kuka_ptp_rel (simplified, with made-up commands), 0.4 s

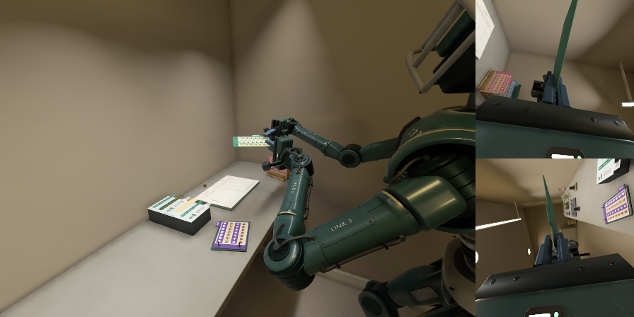R joints 63 -1 -7 51 -87 90 17, 599 12 307, -9 99 -6, 13 -5 -99, 12. L joints 47 36 -55 121 -16 -46 -23, 553 56 298, 90 -41 14, -12 5 99, 2. Torso joints 362. Base. Camera 67 713 510, 67 -67 -31, -72 -70 -5

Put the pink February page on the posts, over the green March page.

R: PTP_REL {A1 0.30, A2 0.70, A3 0.25, A4 -0.37, A5 0.42, A6 0.65, A7 -0.12}
R: GRIP(21.7)
L: GRIP(0.0)
